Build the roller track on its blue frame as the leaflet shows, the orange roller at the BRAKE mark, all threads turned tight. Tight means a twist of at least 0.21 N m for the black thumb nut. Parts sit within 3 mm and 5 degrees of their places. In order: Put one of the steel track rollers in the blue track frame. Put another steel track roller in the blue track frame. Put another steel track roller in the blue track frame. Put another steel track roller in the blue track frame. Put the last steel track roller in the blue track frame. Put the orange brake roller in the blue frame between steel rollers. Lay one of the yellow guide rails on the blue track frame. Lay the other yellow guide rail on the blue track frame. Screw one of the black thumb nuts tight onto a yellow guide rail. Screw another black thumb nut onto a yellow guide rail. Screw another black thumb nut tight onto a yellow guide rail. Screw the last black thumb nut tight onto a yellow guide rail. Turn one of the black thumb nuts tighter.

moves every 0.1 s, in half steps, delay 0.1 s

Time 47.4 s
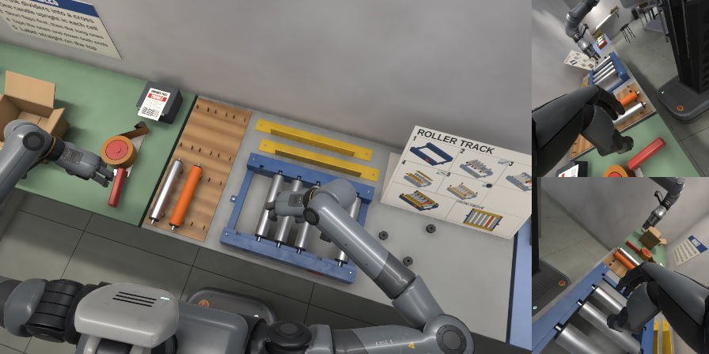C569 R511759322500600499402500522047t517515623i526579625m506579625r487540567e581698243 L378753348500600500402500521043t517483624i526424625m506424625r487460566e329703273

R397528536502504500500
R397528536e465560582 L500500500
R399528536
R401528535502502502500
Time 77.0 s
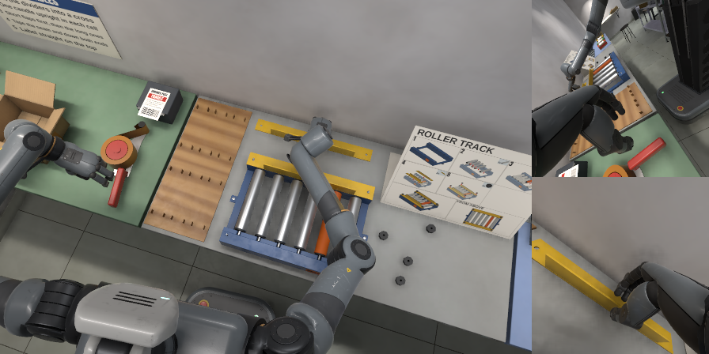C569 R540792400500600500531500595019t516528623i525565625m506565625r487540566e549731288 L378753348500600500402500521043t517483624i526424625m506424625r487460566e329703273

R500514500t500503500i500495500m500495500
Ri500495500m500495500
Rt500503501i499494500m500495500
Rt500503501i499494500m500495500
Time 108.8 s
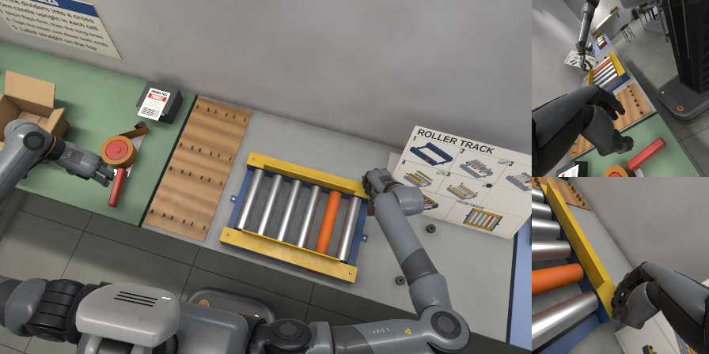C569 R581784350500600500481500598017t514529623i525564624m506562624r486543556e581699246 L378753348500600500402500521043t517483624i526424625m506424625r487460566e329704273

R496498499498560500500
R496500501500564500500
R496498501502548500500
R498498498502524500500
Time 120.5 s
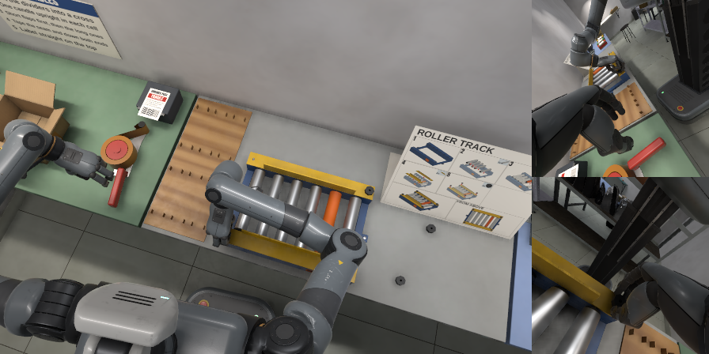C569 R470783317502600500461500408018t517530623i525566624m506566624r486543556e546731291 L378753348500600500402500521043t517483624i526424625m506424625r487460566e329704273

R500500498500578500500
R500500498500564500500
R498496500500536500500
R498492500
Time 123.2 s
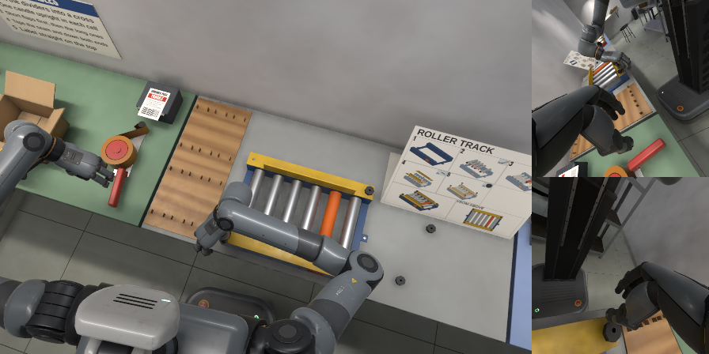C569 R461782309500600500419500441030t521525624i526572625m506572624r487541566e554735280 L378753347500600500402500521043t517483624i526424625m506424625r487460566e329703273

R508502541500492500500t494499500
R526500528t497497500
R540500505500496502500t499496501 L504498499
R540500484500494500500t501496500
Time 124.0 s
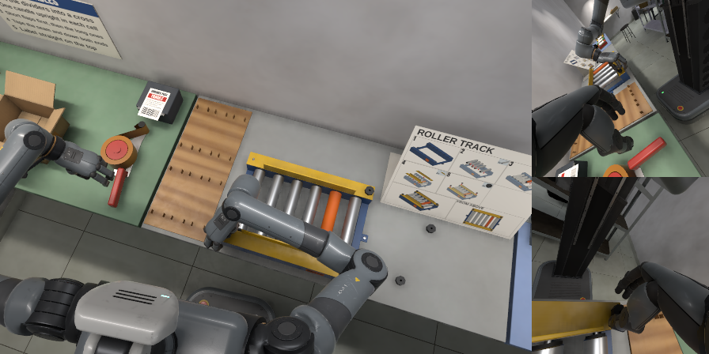C569 R469782311500600500425500434040t515515624i526572625m506572624r487540566e556733279 L378753348500600500402500521043t517483624i526424625m506424625r487460566e329703273

R462500485500494500500t504510499
R456500506500494500500t501510499 L496502501
R464500525500494500500
R479500539500494500500t496502500
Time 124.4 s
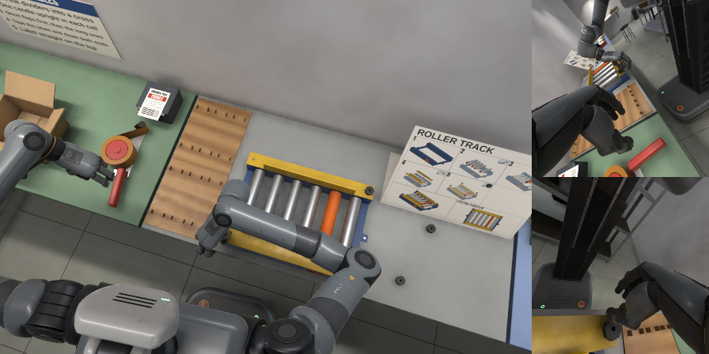C569 R462782309500600500427500431029t523526623i526572625m506572624r487540566e553734281 L378753347500600500402500521043t517483624i526424625m506424625r487460566e329703273

R501500538500494500500t494498500
R522500530500494500500t494495501
R537502513t495492501 L502498500
R546502495500496500500t498490502
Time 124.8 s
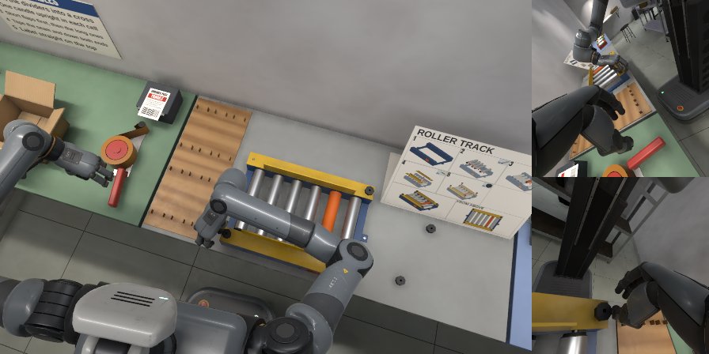C569 R462782316500600500430500428023t515531622i526572625m506572624r487540566e549733286 L378753348500600500402500521043t517483624i526424625m506424625r487460566e329703273

R542502474500494500500t502488502 L504498499
R531504459500494498500t505491502
R507506454498496498500t508499501 L506498499
R484504460498496500500t509505500
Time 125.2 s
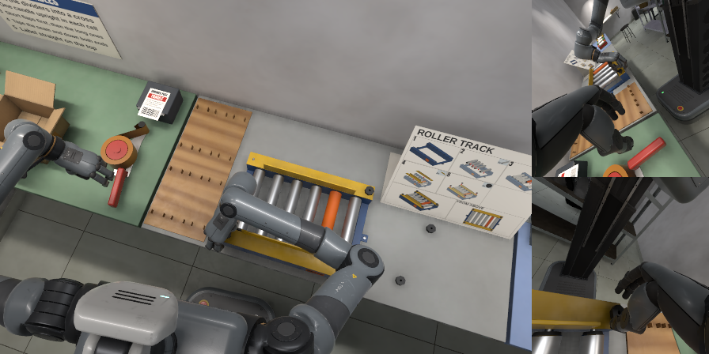C569 R469782311500600501433501426042t511513624i526572625m506572624r487540566e554732282 L378753348500600500402500521043t517483624i526424625m506424625r487460566e329703273

R463502479498494500500t507509500 L496500499
R453500499498492500500t504511499
R460500522500492500500t499511499
R470500536t492509499
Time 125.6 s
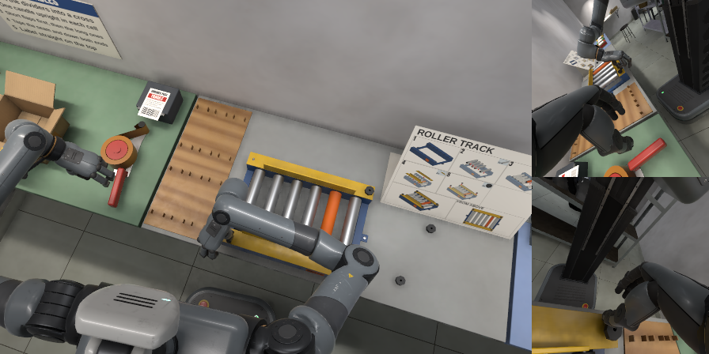C569 R464782307501600499436500423033t528521624i526572625m506572624r487540566e552734283 L379753347500600500402500521043t517483624i526424625m506424625r487460566e329703273

R494500542500494502500t491501500 L496502503
R517502535500492502500t493496501
R536502517502494500500t495492501
R547502499502494500500t498490502 L506498499
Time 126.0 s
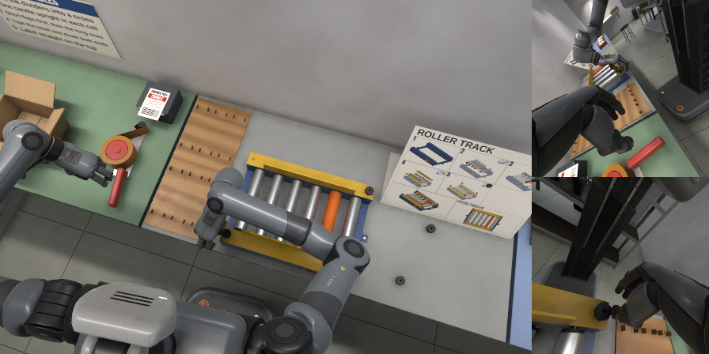C569 R462782315500600500440500420023t516532622i526572625m506572624r487540566e547733288 L377753348500600500402500521043t517483624i526424625m506424625r487460566e329703273

R545502479t501488502 L506498499
R536504463498496498500t505491502
R514506455498494498500t508498501 L506498499
R490506459498494498500t510505501
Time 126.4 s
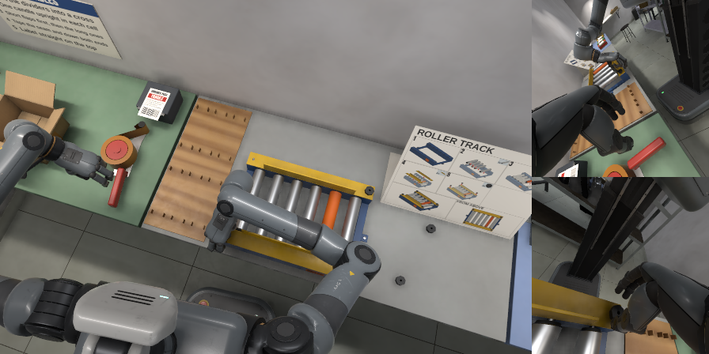C569 R470782311500600501443501418042t510513624i526572625m506572624r487540566e553732284 L378753348500600500402500521043t517483624i526424625m506424625r487460566e329703273

R467504476498494500500t508509500
R454502495498494500500t505511500 L494500499
R456500515498494500500t499511499 L494500499
R465500531500492502500t492511499
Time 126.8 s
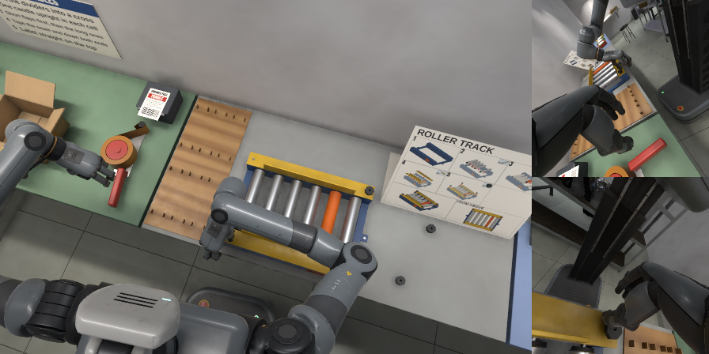C569 R465783307501600500445500416036t529519624i526572625m506572624r487540566e551733284 L379753348500600500402500521043t517483624i526424625m506424625r487460566e329703273

R486500542500492502500t489503499 L496504503
R510502539500494500500t494496500
R533502524500494500500t494492501
R546502505502494500500t496489502
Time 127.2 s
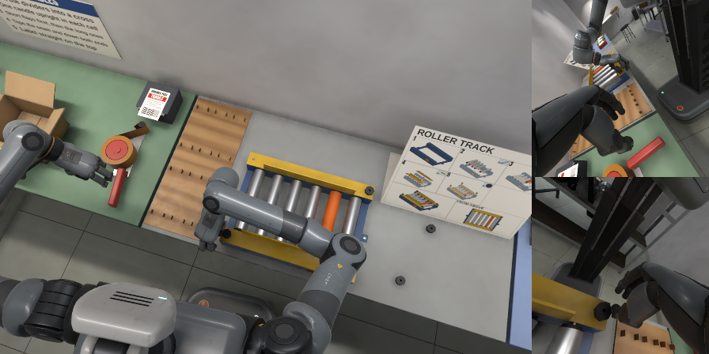C569 R462783314500600499450499414021t517533621i526572625m506572624r487540566e545733289 L377754348500600500402500521043t517483624i526424625m506424625r487460566e329703273

R548502485502494500500t500486503e535488483 L506496499
R543506469500496498500t503487503 L506498501
R530510464498496498500t507491502 L506498501
R510506468496496499500t510496502
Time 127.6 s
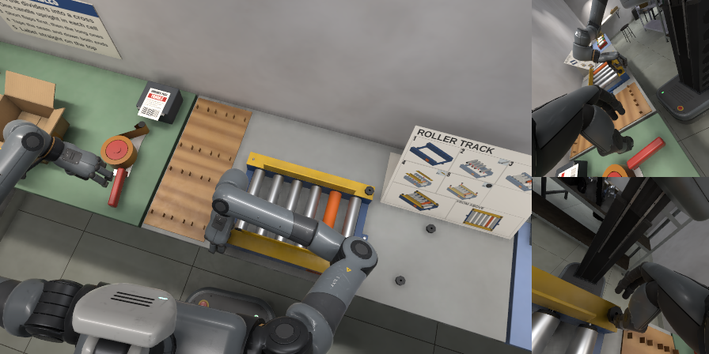C569 R470781311499600502454501411036t506518623i526572625m506572624r487540566e551731287 L378753348500600500402500521043t517483624i526424625m506424625r487460566e329704273

R480488481496496499500t512501501
R456474496496496499500t515507501
R451494520498494498500t512511500 L498500498
R465526539500494498500t502506499
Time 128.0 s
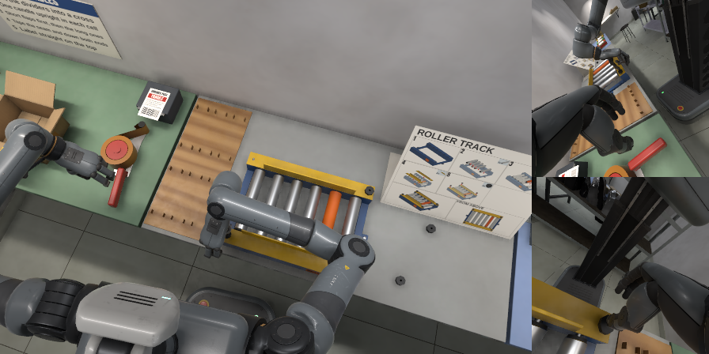C569 R465778309500600500457500410038t519517624i526572625m506572624r487540566e549731288 L379753348500600500402500521043t517483624i526424625m506424625r487460566e329704273

R498530531500494500500t497504499
R529522515498494502500t495500500
R544520497498494502500t493496501 L500500502
R546520485498496500500t495492502
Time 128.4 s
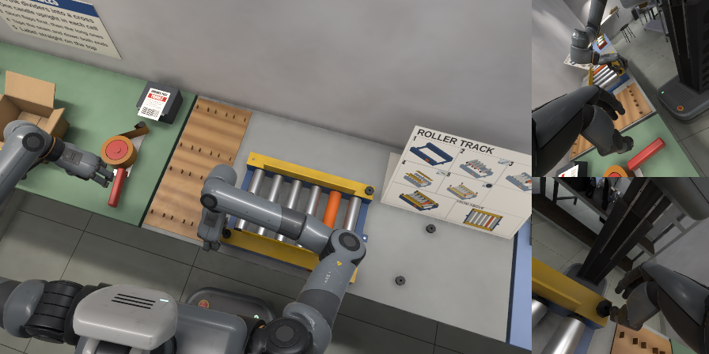C569 R465781314500600501461501408025t517529621i526572625m506572624r487540566e544730292 L378753347500600500402500521043t517483624i526424625m506424625r487460566e329704273

R541518472496496499500t500490503
R531512461496496499500t507489504 L507498503
R503494471496496499500t513491504 L509498502
R474480491496498499500t516495503
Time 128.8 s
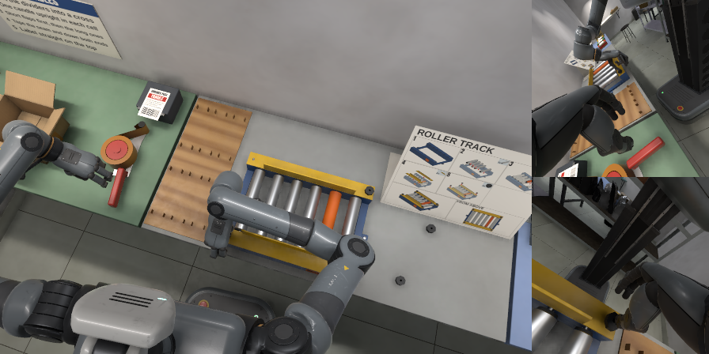C569 R469781308500600502466501406035t506520623i526572625m506572624r487540566e550730288 L378753347500600500402500521043t517483624i526424625m506424625r487460566e329704273

R457494520498496498500 L502500502
R462524536498496498500t503504500
R494528530500496498500t499505499r500500501 L496500499
R525524515500494502500 L498500498
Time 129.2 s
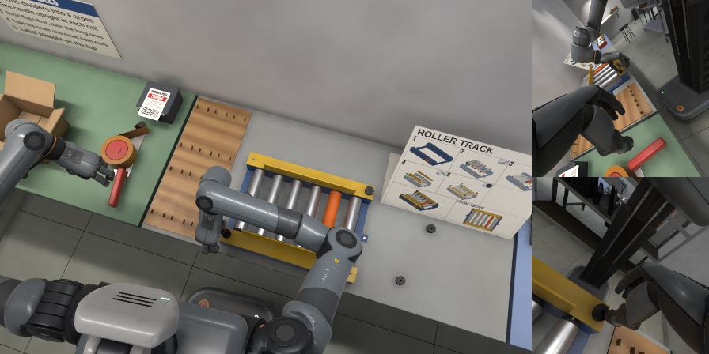C569 R463780313501600500468501405033t524522624i526572625m506572624r487540566e542731293 L378753348500600500402500521043t517483624i526424625m506424625r487460566e329704273

R544522504498494502500t493499500
R547522491496494501500t495495501
R542518476496494501500t500492502
R534514465494496501500t504492502
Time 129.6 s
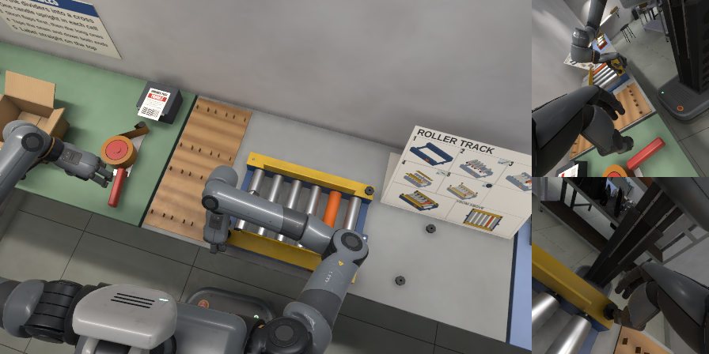C569 R469781312500600502473502404028t509526622i526572625m506572624r487540567e546730291 L378753347500600500402500521043t517483624i526424625m506424625r487460566e329704273

R522502488494496499500t509494502 L506498501
R514490518495496497500t515500502 L507498503
R497498537496496499500t511502501
R485512538498496500500t503505500i500498500m500498500
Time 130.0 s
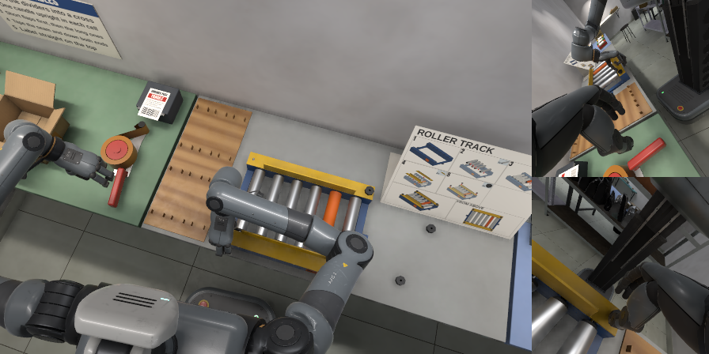C569 R472780312500600501477501403036t517518624i526572625m506572624r487541567e548729290 L379753348500600500402500521043t517483624i526424625m506424625r487460566e329704273

R487520525t499507499i500496500m500496500 L496502499
R494518509i500496500
R500510500t499505500i500495500m500496500
R504504499i500495500m500496500
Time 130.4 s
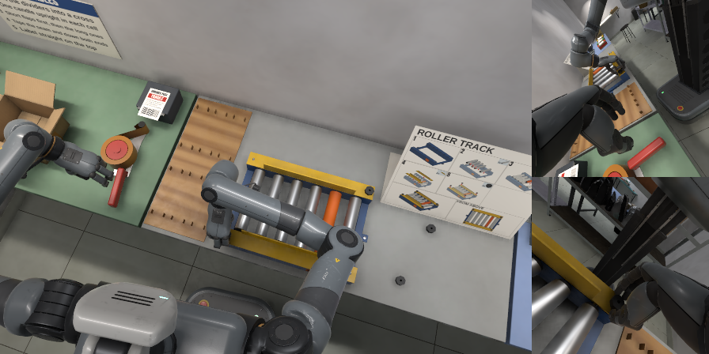C569 R469783317500600500478500402026t517525623i525568625m506568624r487541567e543730293 L378753348500600500402500521043t517483624i526424625m506424625r487460566e329704273

Rt500503500i500495500m500496500
Rt500504500i500501500m500501500
R500500502500504498500t500505499i500497499m500498499
R500500502500526500500t502517495i499491497m500492497r500500497 L500500500
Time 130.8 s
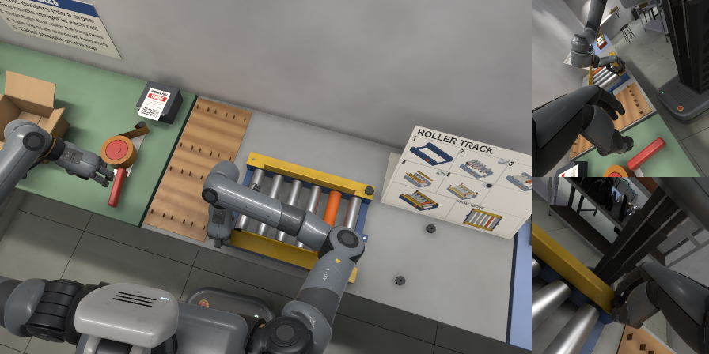C569 R470783317500600500478500402022t517527624i525566625m506567624r487541567e543730293 L378753348500600500402500521043t517483624i526424625m506424625r487460566e329704273

R500500500500552500500t503527490i499484495m500485495
R500498500500564500500t504530488i498482494m500483493r500500497e542506463
R500498500500562500500t504530488i498482494r500500497
R498498500500538500500r500500497
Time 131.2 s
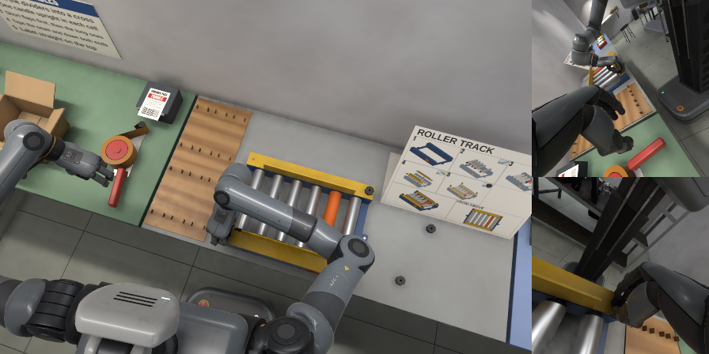C569 R470784317500600500444500417018t516530623i525564624m506565624r487541564e549731288 L378753348500600500402500521043t517483624i526424625m506424625r487460566e329704273

Rr500500497
R498498502500502502500r500500497
hold
R498498500500502500500r500501497
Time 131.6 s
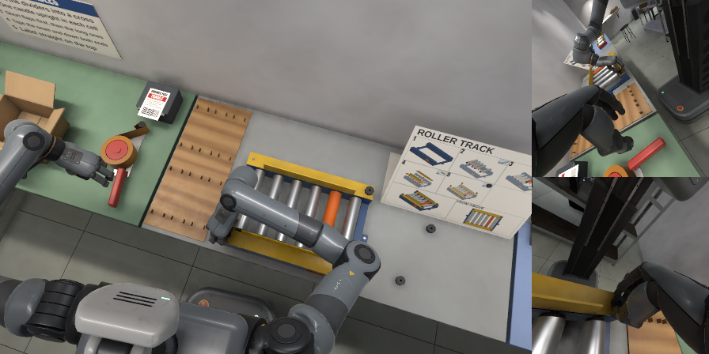C569 R470784317500600499435499424018t516530623i525564625m506565624r487541560e552732285 L378753348500600500402500521043t517483624i526424625m506424625r487460566e329704273

R498498500500516500500
R498498502500532500500
R498498502502540500500r500501499
R498498502502540500500
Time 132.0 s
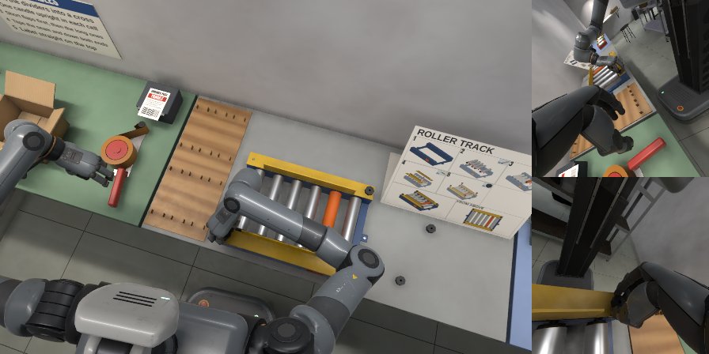C569 R470784317500600499424500435018t516530623i525564625m506565624r487542558e554732282 L378753348500600500402500521043t517483624i526424625m506424625r487460566e329704273

R498498502500526500500
hold
hold
hold
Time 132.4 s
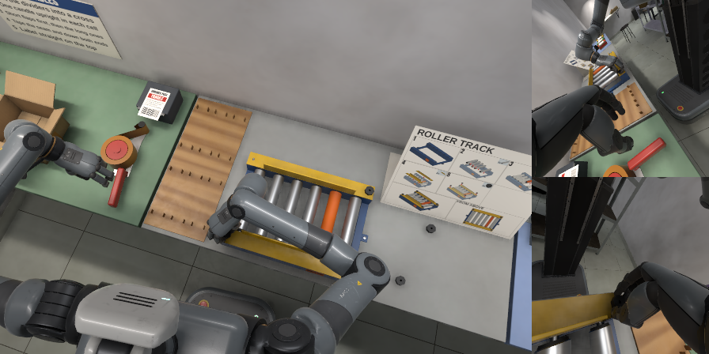C569 R470784316500600499415500448018t516530623i525564625m506565624r486542557e557733278 L378753348500600500402500521043t517483624i526424625m506424625r487460566e329704273

Rt504523492i499487496m500488495
Rt501508498i500495499m500496499
Rt500499500i500501500m500501500
Rt500499500i500501500m500501500
Rt500499500i500502500m500502500
Rt500498500i500502500m500502500
Rt500497500i500503500m500503500
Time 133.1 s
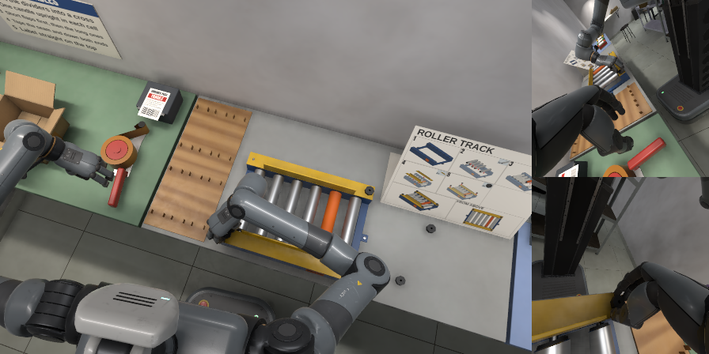C569 R470783317500600500415500448023t516527623i525567625m506568625r486542557e557733278 L378753348500600500402500521043t517483624i526424625m506424625r487460566e329704273

Rm500501500
Ri500501499m500499499
hold
Rm500499500r500499504
hold
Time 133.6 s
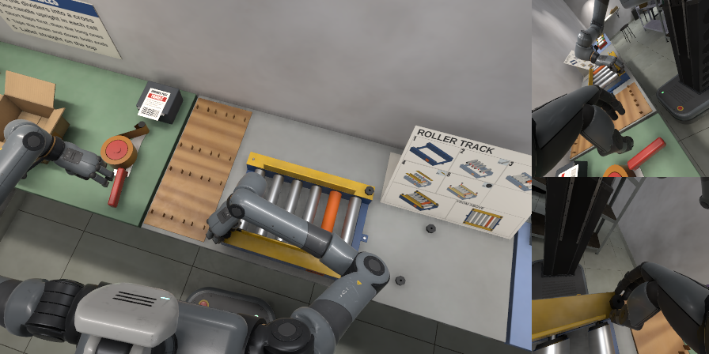C569 R470783317500600500415500448027t516524623i526569624m506568624r487542557e557733278 L378753348500600500402500521043t517483624i526424625m506424625r487460566e329704273

Rt501500500m500501501r500499505
R500498500r500499505
R502486500i500500501r500499505
R502472500t500497500i500503501m500504500
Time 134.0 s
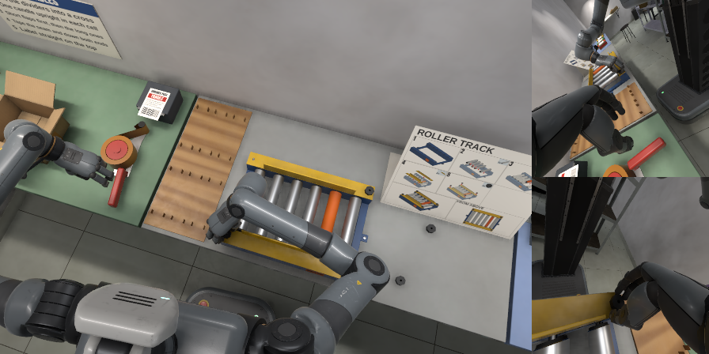C569 R470783317500600500415500448028t516524623i526569624m506569625r487541564e557733278 L378753348500600500402500521043t517483624i526424625m506424625r487460566e329704273

R506454501500504500500t500495500i500504500m500505500r500500502
R513442502500508500500
R531452504500518500500i500502500
R552472504500528500500
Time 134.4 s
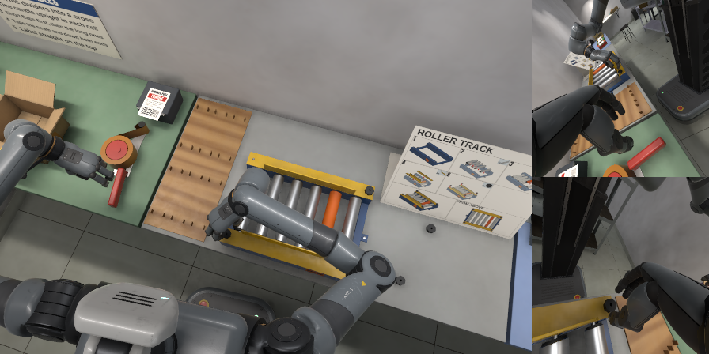C569 R472773317500600500413500451036t516520623i526573624m506574625r487540566e560730278 L378753348500600500402500521043t517483624i526424625m506424625r487460566e329704273

R577488508500542500500
R596496512498552500500
R606500512498558500500
R609502514500560500500
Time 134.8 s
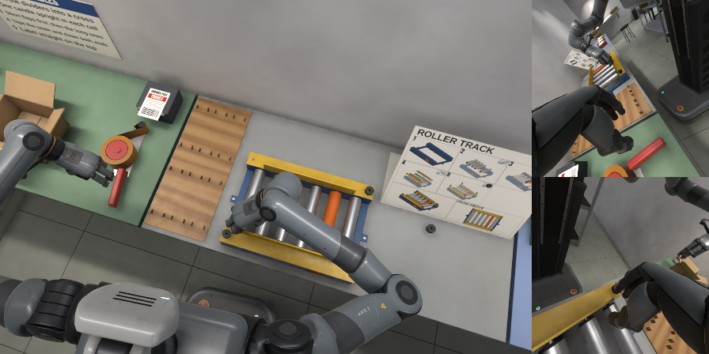C569 R489770319500600500402500483037t516520623i526574625m506574625r487540566e570724264 L378753348500600500402500521043t517483624i526424625m506424625r487460566e329704273

R609502514500560500500e541438406
R607502514500560500500
R609500516500560498500
R611502515500560498500
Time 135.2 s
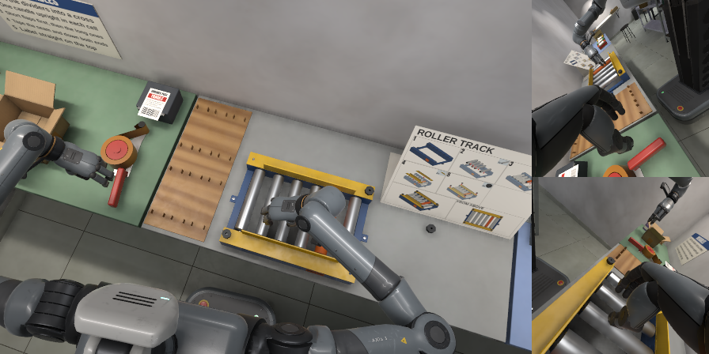C569 R513770322500600500404500528037t516520623i526574625m506574625r487540566e579712244 L378753348500600500402500521043t517483624i526424625m506424625r487460566e329704273

R611502513500560498500
R610502511500560500500
R610500511500560500500
R610500511500560498500
